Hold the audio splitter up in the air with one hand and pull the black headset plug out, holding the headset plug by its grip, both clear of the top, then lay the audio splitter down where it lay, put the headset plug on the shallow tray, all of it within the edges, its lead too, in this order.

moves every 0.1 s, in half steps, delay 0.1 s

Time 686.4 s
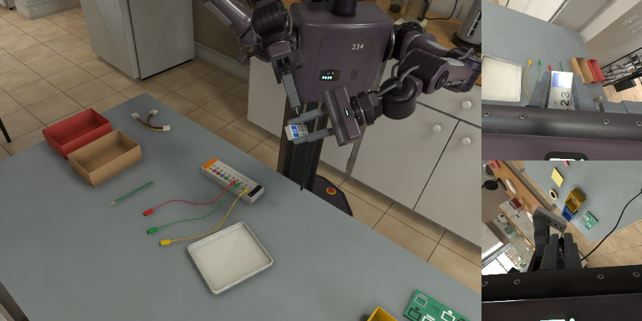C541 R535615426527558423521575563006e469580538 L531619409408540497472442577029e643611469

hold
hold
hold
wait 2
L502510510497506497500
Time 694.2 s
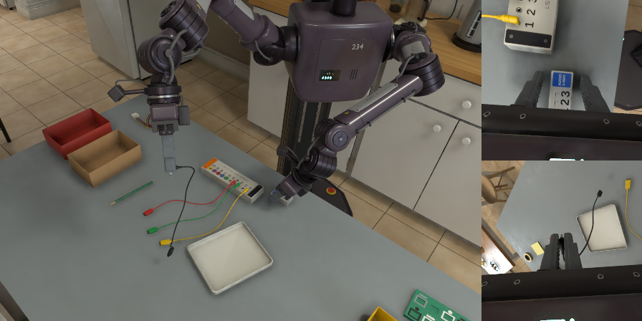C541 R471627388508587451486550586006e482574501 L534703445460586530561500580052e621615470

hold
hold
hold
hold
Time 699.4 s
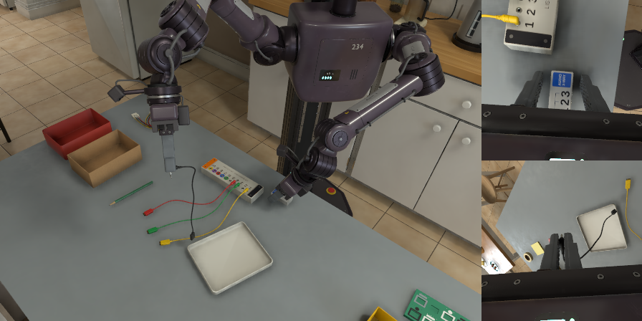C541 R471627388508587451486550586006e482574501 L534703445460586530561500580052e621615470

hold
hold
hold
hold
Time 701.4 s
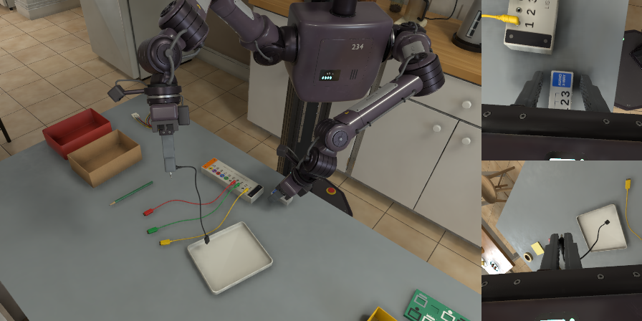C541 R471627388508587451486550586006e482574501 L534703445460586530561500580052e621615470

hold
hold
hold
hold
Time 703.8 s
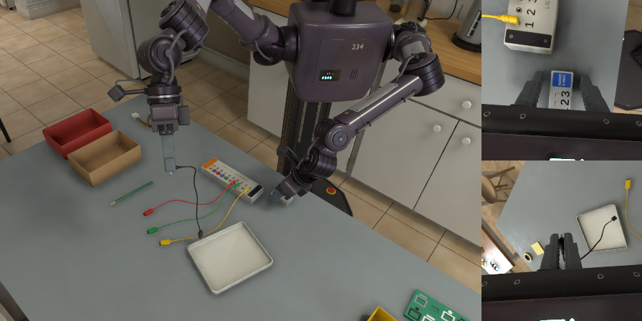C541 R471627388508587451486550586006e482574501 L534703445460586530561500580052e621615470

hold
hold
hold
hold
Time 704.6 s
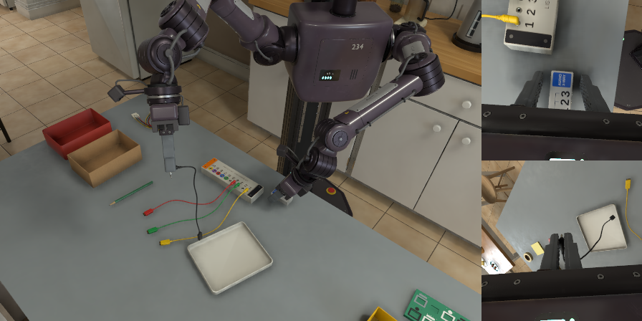C541 R471627388508587451486550586006e482574501 L534703445460586530561500580052e621615470

hold
hold
hold
hold
hold
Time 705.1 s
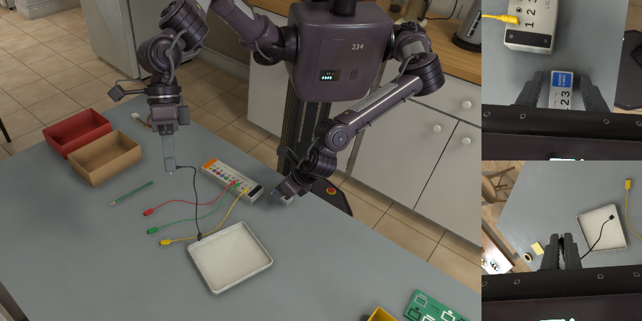C541 R471627388508587451486550586006e482574501 L534703445460586530561500580052e621615470

hold
hold
hold
hold
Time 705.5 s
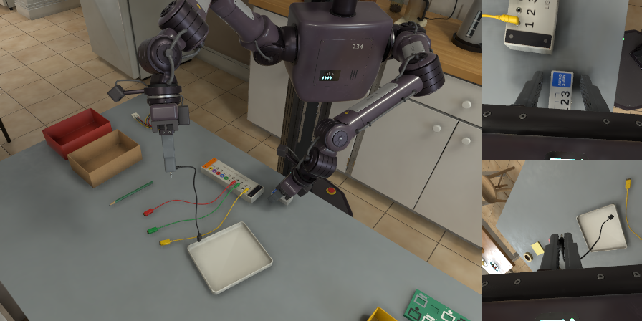C541 R471627388508587451486550586006e482574501 L534703445460586530561500580052e621615470

hold
hold
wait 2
R500502500 L504492500
R497506497 L510482498
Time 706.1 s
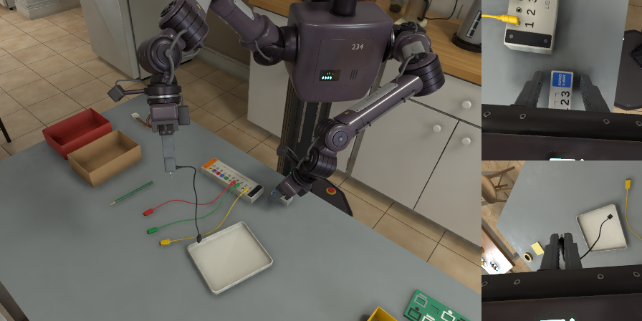C541 R471627388508587451486550586006e482574501 L534703445460586531561500580052e621615470

R497508497 L517468495
R497508497 L523458497
R497506497 L527452513
R497508497 L531450528
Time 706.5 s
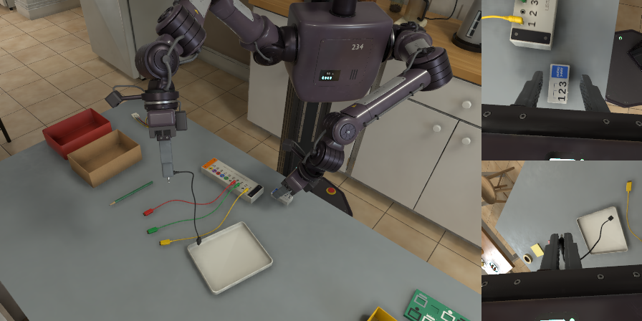C541 R469630386508587451486550586006e482575499 L539695444460587530560500580052e627609470

R497508499 L534448540
R497508499 L534448546
R497506497 L532452547
R495508498 L529454544500500500500
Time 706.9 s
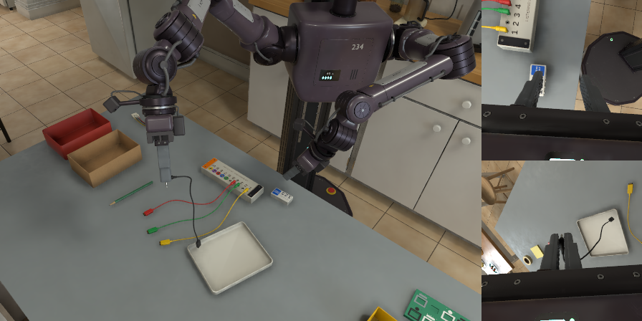C541 R468632385508587451486550586006e481576498 L545685452460587530560500580052e637603471

L523464534
L516478524
L510490513
hold
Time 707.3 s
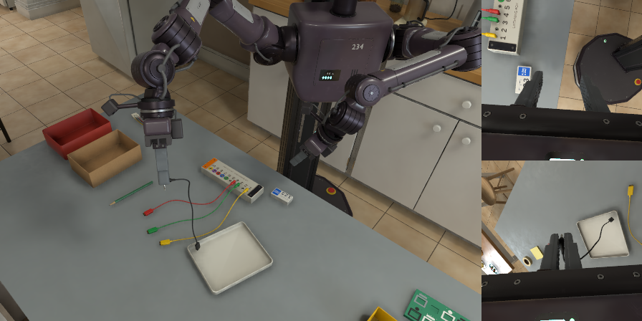C541 R468633385508587451486550586006e481577497 L549679458460587530560500580052e645598473

hold
hold
L502498504
R503496503
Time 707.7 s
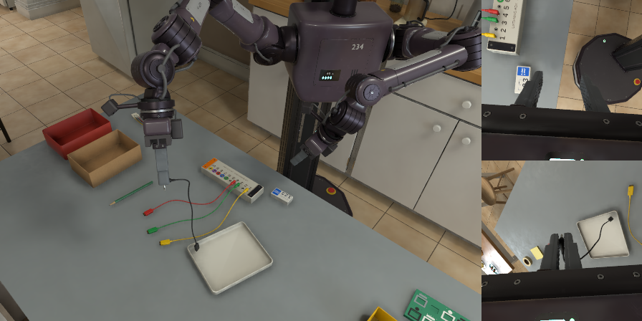C541 R468633385508587451486550586006e481577497 L549679458460587530560500580052e645598473

L502498504
hold
hold
hold
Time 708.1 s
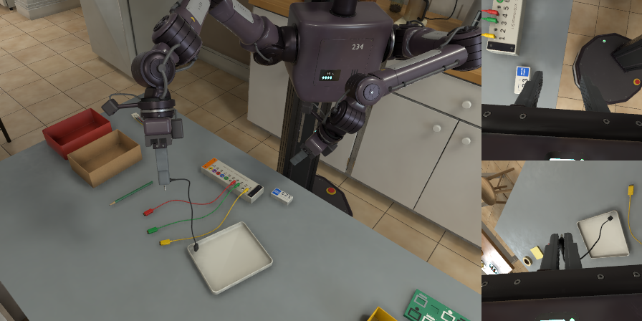C541 R468633385508587451486550586006e481577497 L549679459460587530560500580052e645598473

hold
hold
hold
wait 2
R502500506
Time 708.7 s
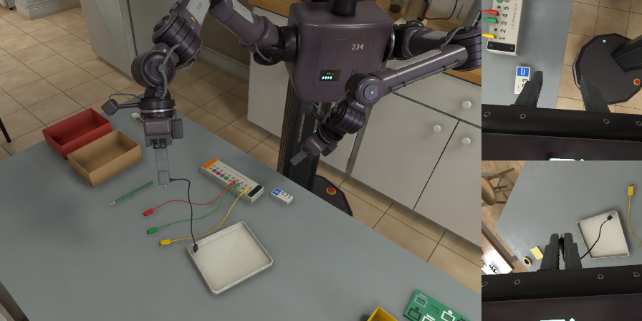C541 R468633385508587451486550586006e481577497 L549679459460587530560500580052e645598473

R503504507
R506514508
R510522513
R519532520
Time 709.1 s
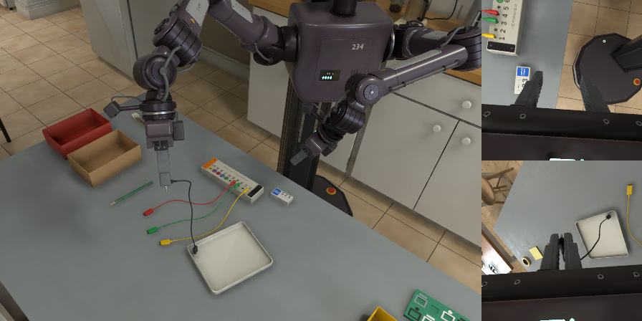C541 R469636386508587451486550586006e479577499 L549679459460587530560500580052e645598473

R530538526
R543538532
R550536533
R552536533
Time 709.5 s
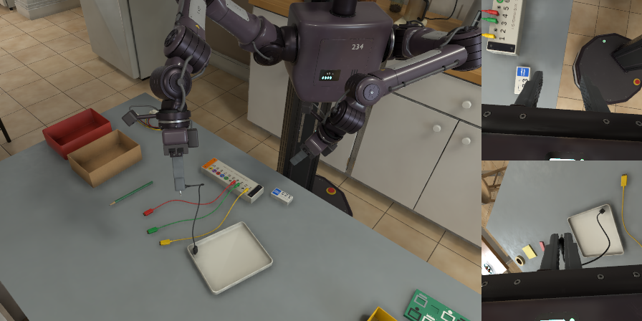C541 R475644391508586450486550585006e476579503 L549679459460587530560500580052e645598473

R552538531
R552542526 L501498502
R550546521
R539554512
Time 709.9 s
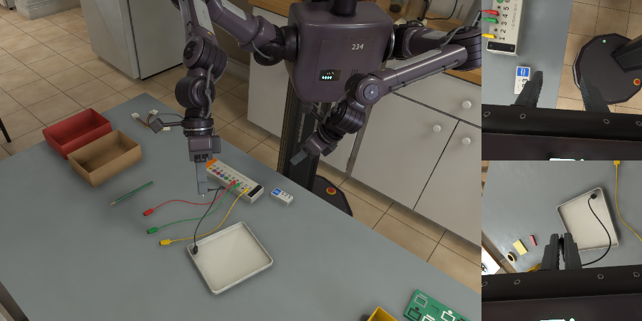C541 R486653397508587451486550585006e472581507 L549679459460587530560500580052e645598473

R530558505
R519562494
R510564487
R502562478
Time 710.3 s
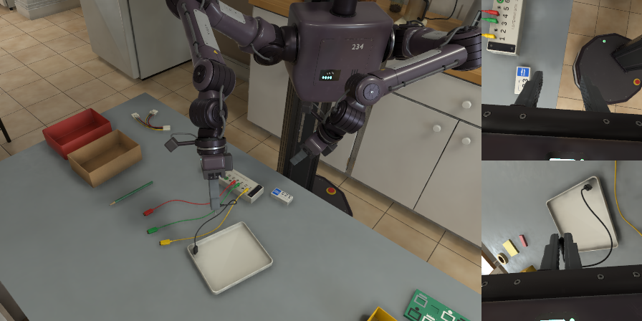C541 R492669396508587451486550586006e471585502 L549678459460587530560500580052e645598473

R496558469
R492556464
R487558464
R485556469
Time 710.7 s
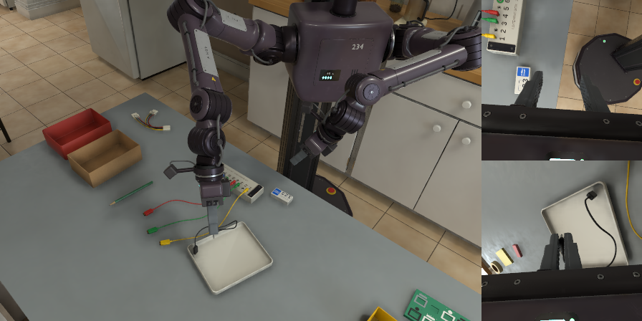C541 R490683388508587451486550586006e474591491 L549679459460587530560500580052e645598473

R484556472
R484550476
R485544485
R489530489
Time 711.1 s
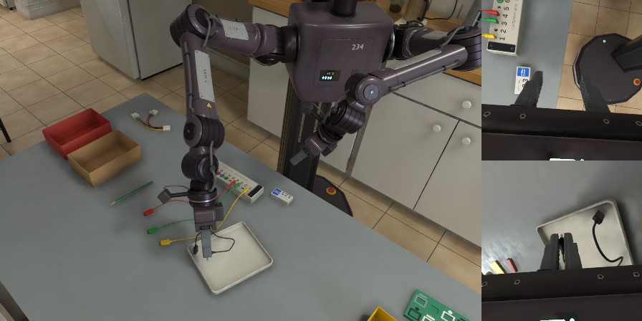C541 R487693382508587451487550586006e475596485 L549679459460587530560500580052e645598473

R493518494
hold
R501500502
hold
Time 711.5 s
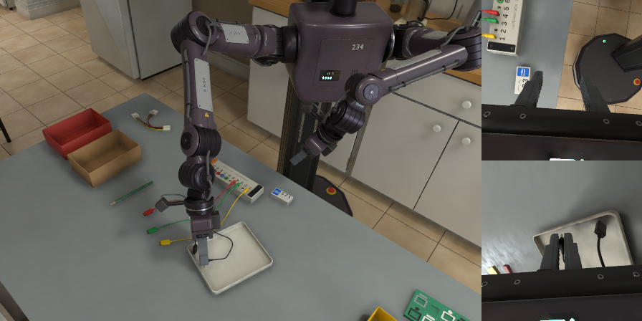C541 R485697381508587451486550585006e476599483 L549678459460587530560500580052e645598473

hold
hold
hold
hold
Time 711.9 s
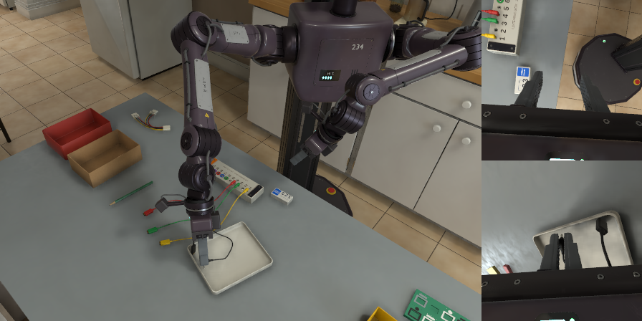C541 R485698381508587451486550586006e476599482 L549678459460587530560500580052e645598473

hold
hold
hold
hold
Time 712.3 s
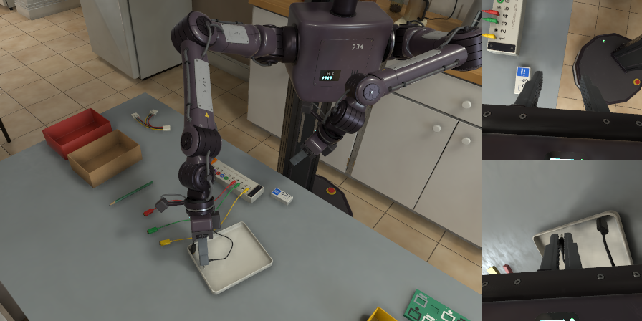C541 R485698381508587451486550586006e476599482 L549679459460587530560500580052e645598473

hold
hold
hold
hold
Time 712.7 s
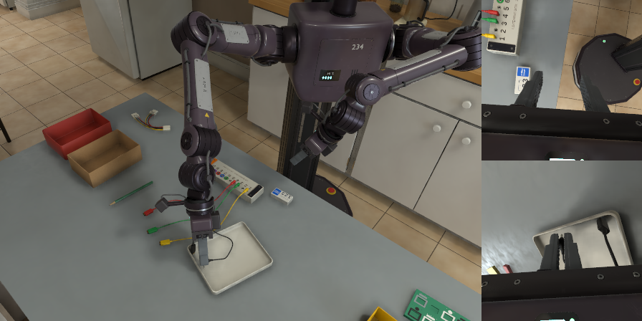C541 R485698381508587451486550586006e476599482 L549679459460587530560500580052e645598473

hold
hold
hold
hold
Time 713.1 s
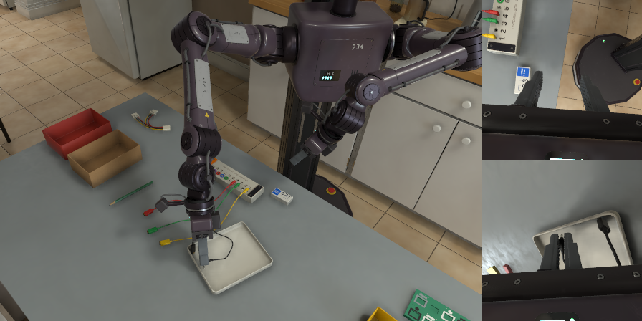C541 R485698381508587451486550586006e476599482 L549679459460587530560500580052e645598473

hold
hold
hold
hold
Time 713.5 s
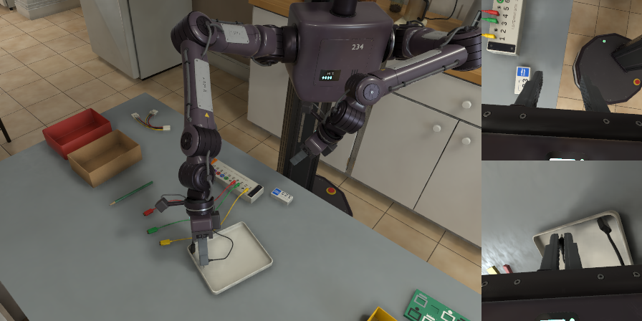C541 R485698381508587451486550586006e476599482 L549679459460587530560500580052e645598473

hold
hold
hold
hold
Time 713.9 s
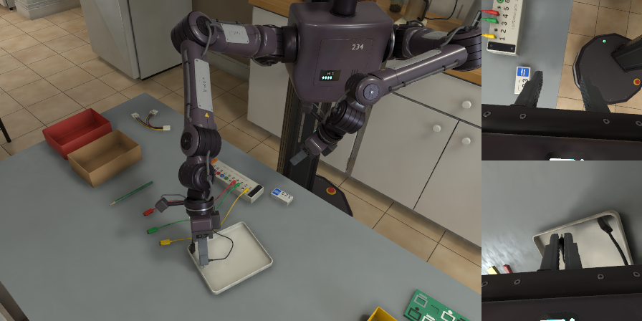C541 R485698381508587451486550586006e476599482 L549679459460587530560500580052e645598473

hold
hold
hold
hold
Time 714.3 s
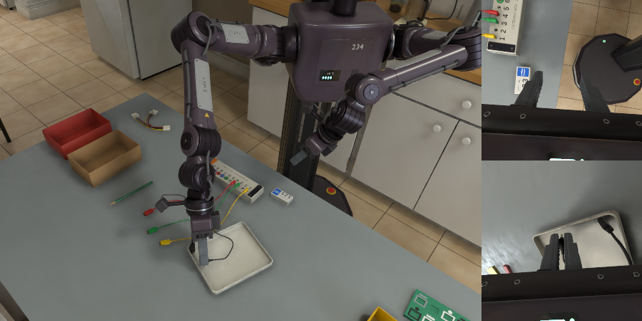C541 R485698381508587451486550586006e476599482 L549679459460587530560500580052e645598473

hold
hold
hold
hold
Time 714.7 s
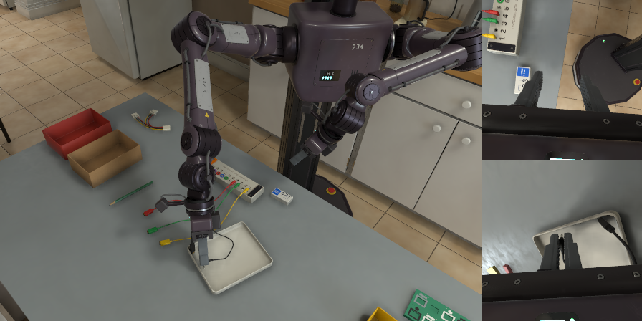C541 R485698381508587451486550586006e476599482 L549679459460587530560500580052e645598473

hold
hold
hold
hold
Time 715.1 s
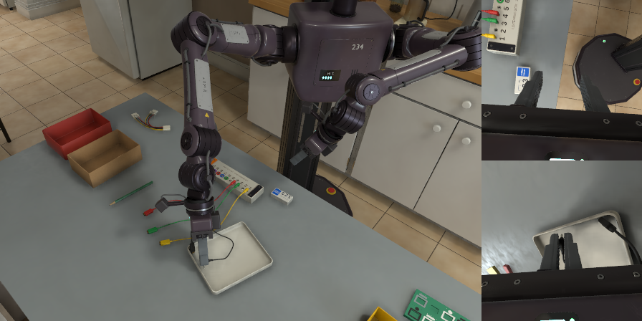C541 R485698381508587451486550586006e476599482 L549679459460587530560500580052e645598473

hold
hold
hold
hold
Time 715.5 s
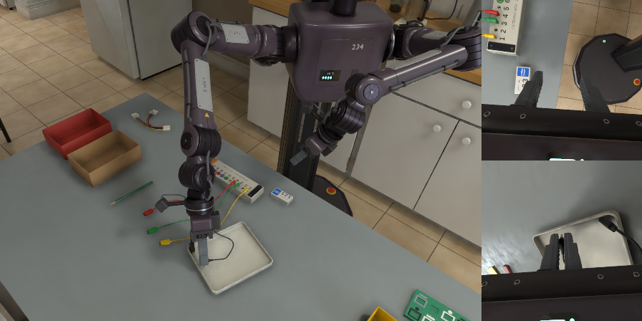C541 R485698381508587451486550586006e476599482 L549679459460587530560500580052e645598473

hold
hold
hold
hold
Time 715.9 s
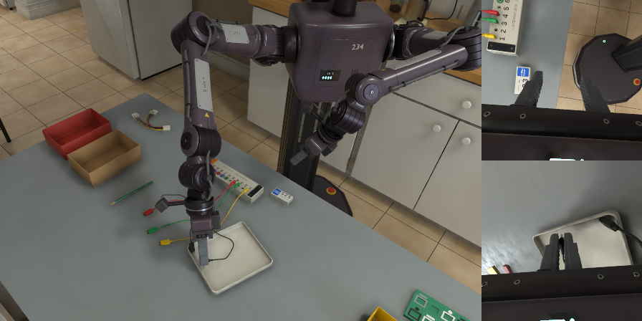C541 R485698381508587451486550586006e476599482 L549679459460587530560500580052e645598473

hold
hold
hold
R502494504
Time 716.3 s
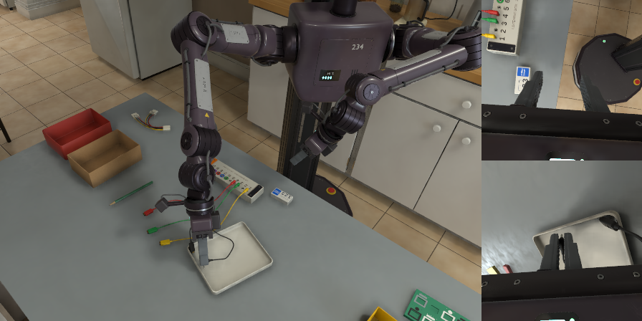C541 R485698381508587451486550586006e476599482 L549679459460587530560500580052e645598473

R505480507
R508462510
R512436513
R516416517501500502500
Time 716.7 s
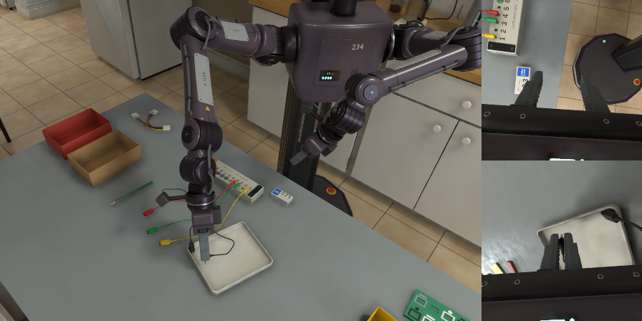C541 R487690382508586450486550585006e475595486 L549679459460587530560500580052e645598473

R517408519
R519406520
R519410520
R519414520
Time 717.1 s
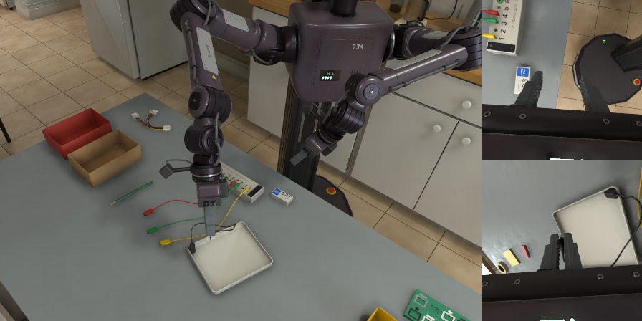C541 R490672386507587450486550585006e475588492 L549678459460587530560500580052e645598473

R522422521e514466523
R525428524
R525430524
R527434523
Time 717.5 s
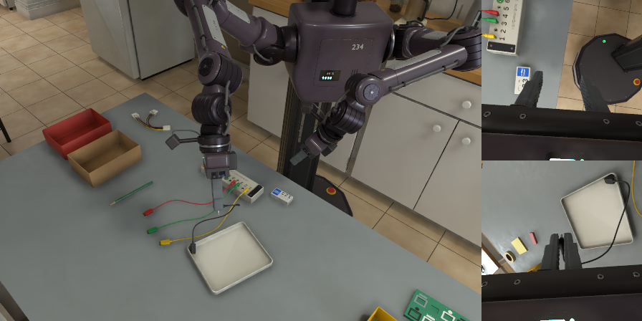C541 R495656390507587451486550585006e477580499 L549679459460587530560500580052e645598473

R526450522
R524470522
R524496521
R523518519
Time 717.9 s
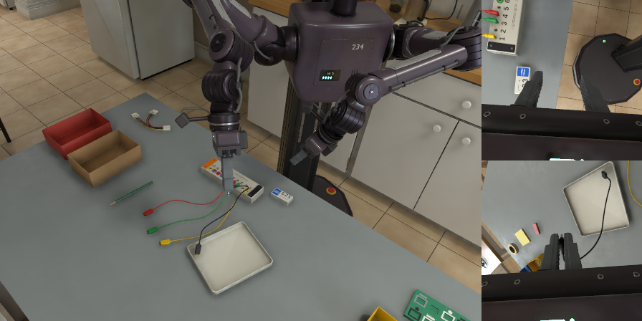C541 R500647395507587451486550586006e478576504 L549678459460587530560500580052e645598473

R522528517
R522530517
R519524514
R513514512
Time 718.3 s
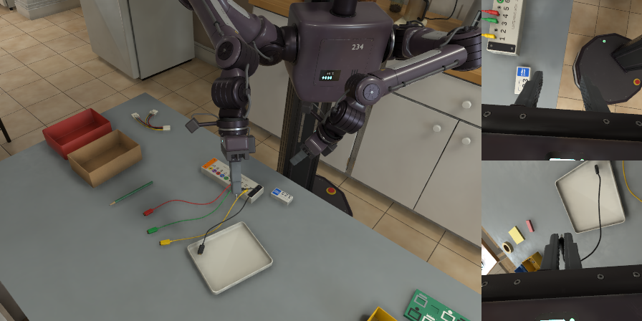C541 R505654398507587451486550586006e476578504 L549679459460587530560500580052e645598473

R508506508
hold
hold
hold
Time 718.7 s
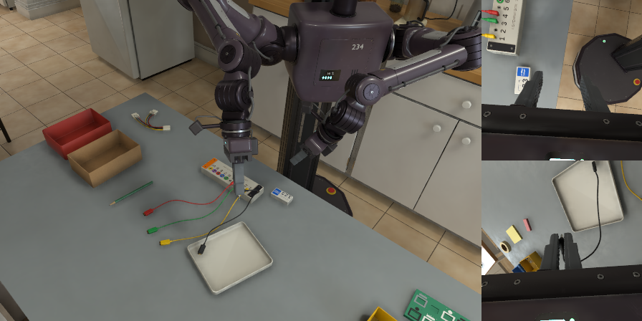C541 R505655399507587451486550586006e476578504 L549679459460587530560500580052e645598473

hold
hold
hold
hold
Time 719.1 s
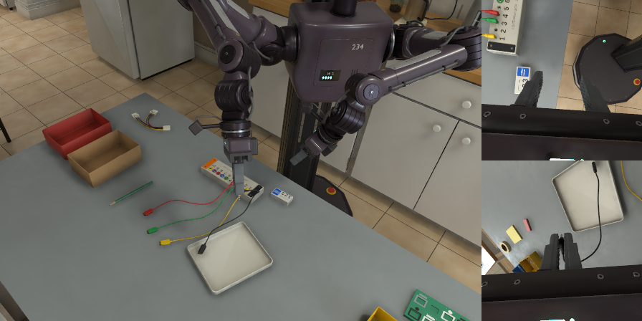C541 R505655399507587451486550586006e476578504 L549679459460587530560500580052e645598473

hold
hold
hold
hold
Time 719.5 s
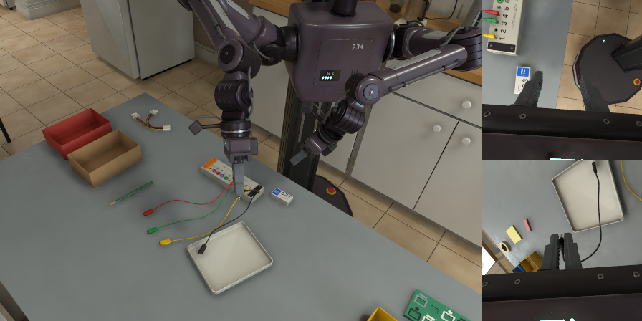C541 R505655399507587451486550586006e476578504 L549679459460587530560500580052e645598473

hold
hold
hold
R503504503
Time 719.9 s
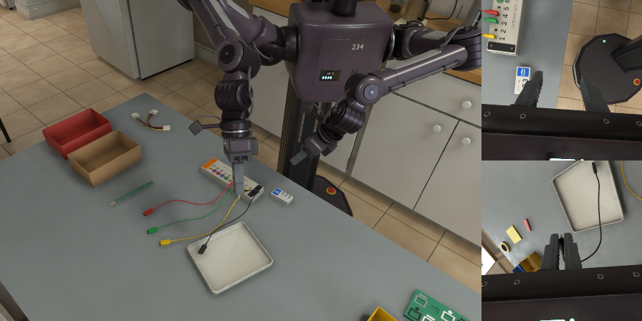C541 R505655399507587451486550586006e476578504 L549679459460587530560500580052e645598473

R503512503
R504524500
R504534500
R504540500
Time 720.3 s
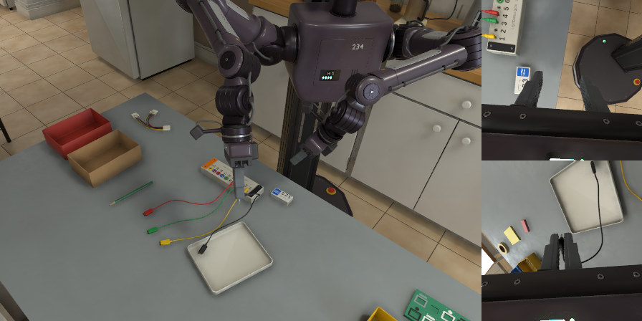C541 R506660399507587451486550586006e475580502 L549678459460587530560500580052e645598473

R504540500
R503536497499500498500
R500534494
R496534491
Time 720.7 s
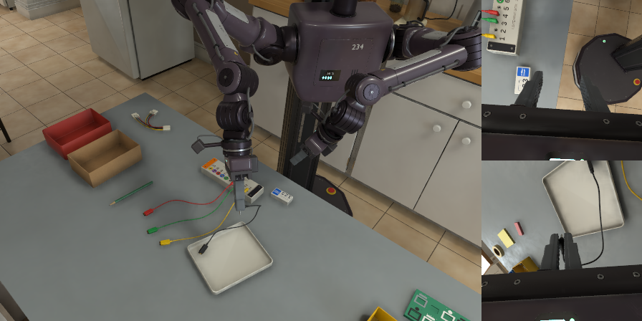C541 R506668398508587451487550586006e475582500 L549679459460587530560500580052e645598473

R494532492
R496524495
R499514498
hold
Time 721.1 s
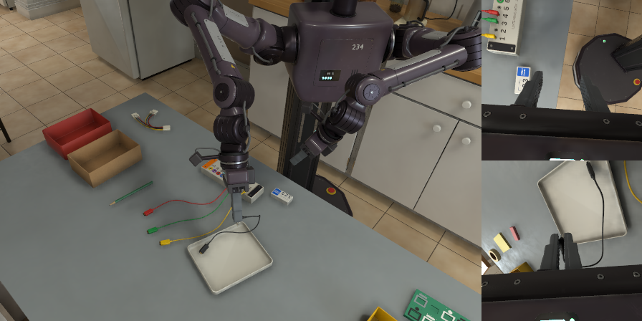C541 R505675396508587451487550586006e475585496 L549679459460587530560500580052e645598473

hold
hold
R501498502
hold
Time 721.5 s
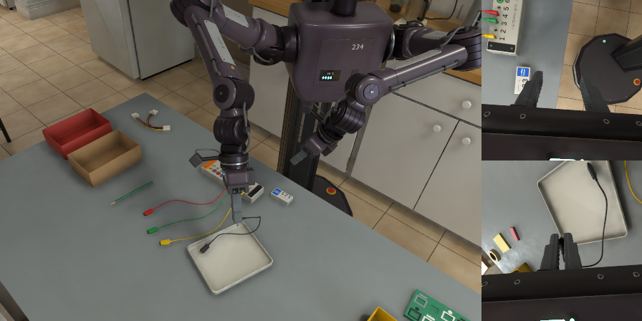C541 R505675395508587451487550586006e475585496 L549678459460587530560500580052e645598473

hold
hold
hold
hold
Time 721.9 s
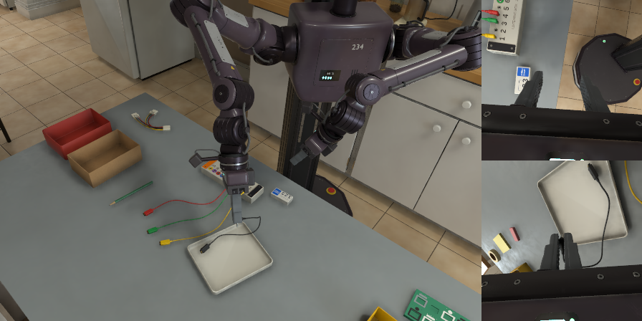C541 R505675395508587451487550586006e475585496 L549679459460587530560500580052e645598473

hold
hold
hold
hold
